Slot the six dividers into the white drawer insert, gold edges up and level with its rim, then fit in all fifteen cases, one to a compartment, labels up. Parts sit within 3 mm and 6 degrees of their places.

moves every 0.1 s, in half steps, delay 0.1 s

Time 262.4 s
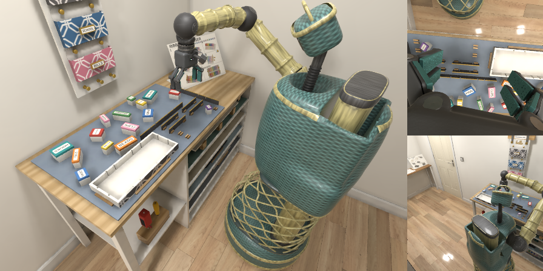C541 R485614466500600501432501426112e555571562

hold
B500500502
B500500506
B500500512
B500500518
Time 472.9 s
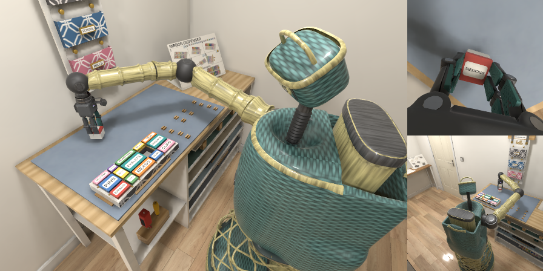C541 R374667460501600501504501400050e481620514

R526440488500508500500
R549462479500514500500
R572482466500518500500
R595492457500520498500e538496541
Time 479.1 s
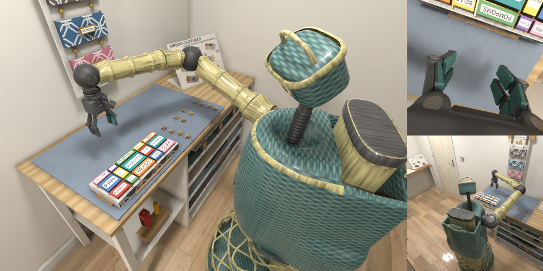C541 R398650437501600500449500414077e487606516

hold
hold
hold
hold
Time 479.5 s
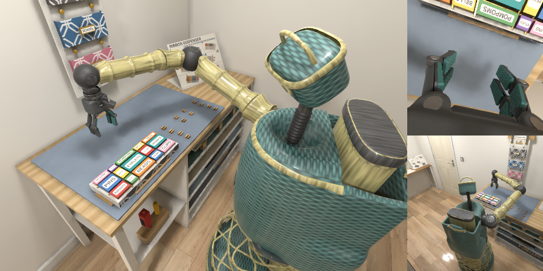C541 R398650437501600500449500414077e487606516

done
